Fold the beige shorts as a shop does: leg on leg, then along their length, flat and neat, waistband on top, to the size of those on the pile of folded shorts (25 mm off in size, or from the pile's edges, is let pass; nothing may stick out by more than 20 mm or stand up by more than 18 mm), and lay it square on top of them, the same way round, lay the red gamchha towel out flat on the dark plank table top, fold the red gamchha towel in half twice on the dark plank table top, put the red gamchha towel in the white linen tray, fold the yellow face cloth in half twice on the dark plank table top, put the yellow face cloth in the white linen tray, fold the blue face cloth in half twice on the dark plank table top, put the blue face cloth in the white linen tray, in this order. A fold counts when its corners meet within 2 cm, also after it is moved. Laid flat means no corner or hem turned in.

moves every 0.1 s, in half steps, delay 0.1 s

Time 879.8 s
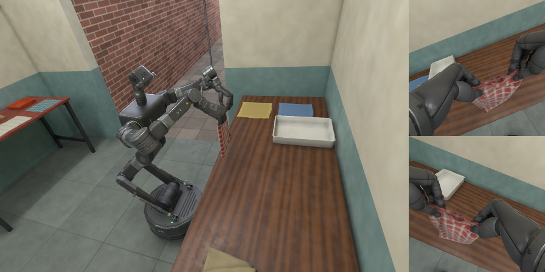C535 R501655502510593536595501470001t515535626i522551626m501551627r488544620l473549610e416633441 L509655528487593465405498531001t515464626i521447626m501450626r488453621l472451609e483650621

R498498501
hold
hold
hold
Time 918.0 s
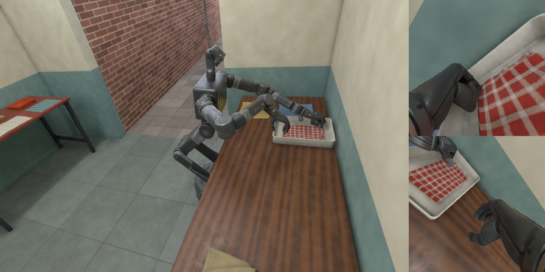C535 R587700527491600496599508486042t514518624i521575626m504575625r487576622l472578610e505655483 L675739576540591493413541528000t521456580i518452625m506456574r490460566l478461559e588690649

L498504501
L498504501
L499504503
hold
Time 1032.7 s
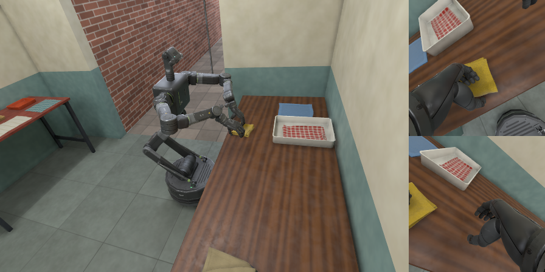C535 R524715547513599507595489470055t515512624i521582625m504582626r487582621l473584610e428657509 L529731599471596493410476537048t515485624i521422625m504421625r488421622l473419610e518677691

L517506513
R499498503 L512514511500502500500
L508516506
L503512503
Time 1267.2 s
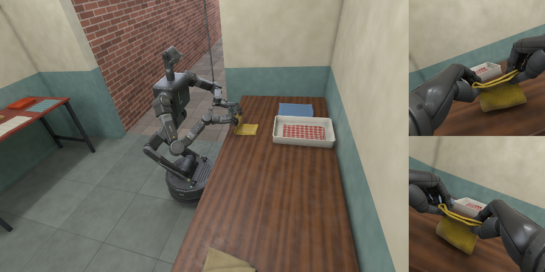C535 R529720593566572520575438476002t516534626i523550625m504551625r488545621l472549609e423721534 L536720616542571444426563524000t515456623i526444626m505443626r488451622l473449610e497710728

R525496492506500517500 L525494494506500517500
R525498492506500517500 L525498494506500517500e525472487
R527502491506500517500 L525502494506500517500
R527502491506500517500 L525504492506500517500
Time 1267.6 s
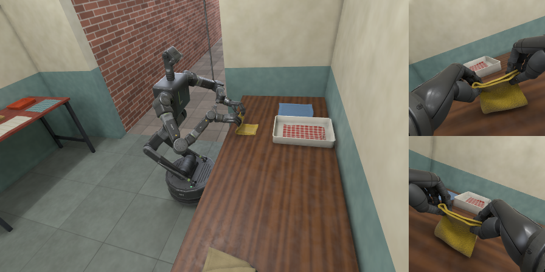C535 R534720591557579523581448473002t516534626i523549625m504551625r488545621l472549609e430717533 L541720614533578447419552527000t515457623i526444626m505443625r488451622l473449610e502705726

R525504492506500517500 L525506492506500517500
R523506492506500517500e530474496 L525506492506500517500
R523508492504500518500 L523506494506500517500
R523508492504500518500 L523506494508500516500
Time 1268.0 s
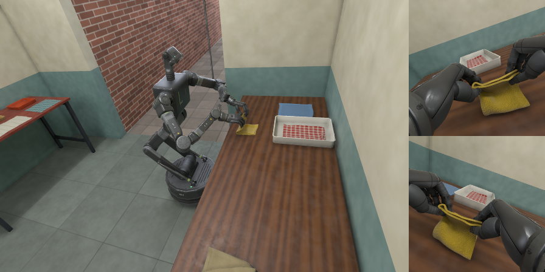C535 R539722590548584526587460472001t516534626i523549625m504551625r488545621l472549609e436713533 L546722612523583450413541528000t515457623i526444626m505443625r488451622l473449610e505701723

R523510492506500517500 L523510494508500516500
R523510492506500517500 L521510493506500517500
R522512491506500517500 L521514493506500517500
R519514494506500517500 L522512495506500517500
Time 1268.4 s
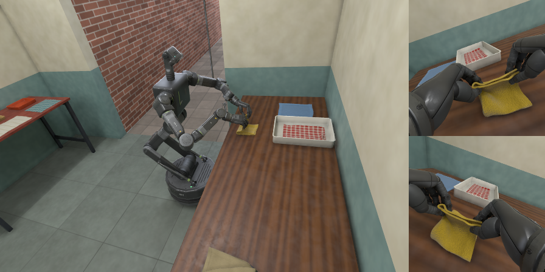C535 R543725588537588529591471470001t516534626i523549625m504550625r488545621l472549609e442710533 L551724611513588454409529530000t515457623i526444626m505444625r488451622l473449610e508697719

R519516494506500517500 L522516495506500517500
R519514494506500517500 L520514496506500517500
R521514493506500517500 L519514494506500517500e513482481
R521514493506500517500 L520512496506500517500e514482479
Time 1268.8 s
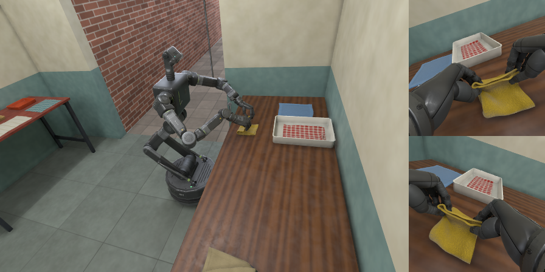C535 R547728587526591533594484470001t516534626i523549625m504550625r488545621l472549609e446707535 L555728610502590457406517531000t514457623i526444626m505444625r488451622l473449610e511695716

R520514491506500517500 L521512493506500517500e513484477
R519514494506500517500 L520514496506500517500e511488475
R519514494506500517500 L520514496506500517500
R517514494504500518500 L520514496506500517500
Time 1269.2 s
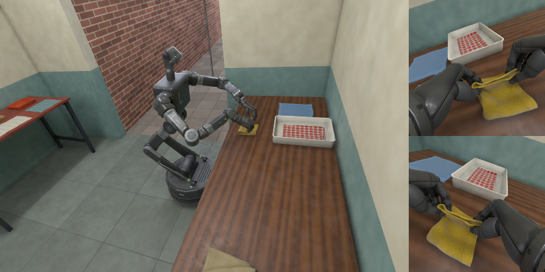C535 R551732586516592537595496469001t516534626i523549625m504550625r488545621l472549609e451705537 L558731609491591461405504531000t514457623i526444626m505444625r488451622l473449610e513692711

R516516492504500518500 L517516494506500517500
R515518493506500517500 L515516495505500515500
R513514496504500513500 L512514498504500513500
R508512497504500511500 L508510497504500511500
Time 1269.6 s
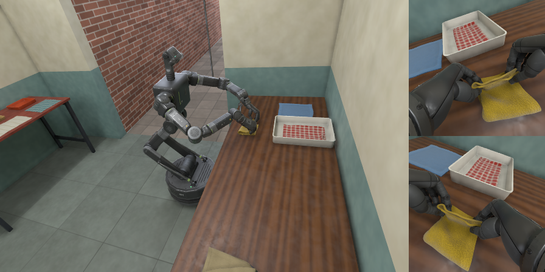C535 R554735585504591540595509469001t516534626i523549625m504550625r488545621l472549609e456702540 L562735608481591464405492532000t514457623i526445626m505444625r488451622l473449610e514691706

L504506499
R499502498
hold
hold
hold
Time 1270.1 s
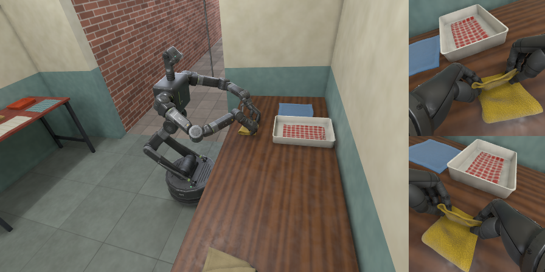C535 R555737584501591541594513470001t516533626i523549625m504550625r488545621l472549609e458702542 L562736607477591465406488531000t514457623i526445626m505444625r488451622l473449610e515691703

hold
hold
L496496501
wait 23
R498496501
R500496500t501521493i497492497m501497498r500501500l500501500 L500498500500498500500t504475488i494516493m500509496r500499500l499499500
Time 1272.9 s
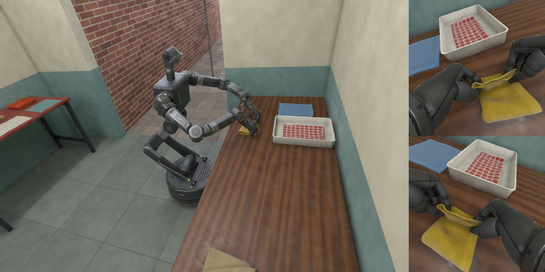C535 R555737584501591541594513470001t516533626i523549625m504550625r488545621l472549609e458702542 L562736608477591465406488531000t514457623i526445626m505444625r488451622l473449610e515691704

R502494499t500512496i498500499m500502499r499507501l499505500 L504498499t502489495i495509496m500504498r500495500l499495500
Rt500508498i499504500m500503500r499508501l500506500 L506498498t502503501i497501499m499500500r500493500l500493500
R501496497t500500499i500504499m500509501r500512501l500510500 L506496500503500501500t502509501i499497499m500496500r500490500l500490500
R501496497t500505498i500506499m500504500r500505500l500504500 L506496498t502508501i499499499m500498500r500494500l500495500
